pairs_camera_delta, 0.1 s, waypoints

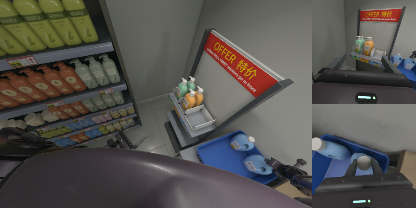R 770 397 697, 36 19 91, 69 61 -40, 42. L -102 147 605, 73 -57 38, 68 61 -40, 110. Base. Camera 1020, 0 -55 -84

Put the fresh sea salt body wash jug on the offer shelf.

R: position x=-17 y=-15 z=-20 rotation rx=+0.1 ry=-0.5 rz=-0.6 grip=-10 | L: position x=+0 y=+0 z=+0 rotation rx=-0.1 ry=-0.5 rz=+0.0 | base forward=+0 left=+0 turn_left=+0.0
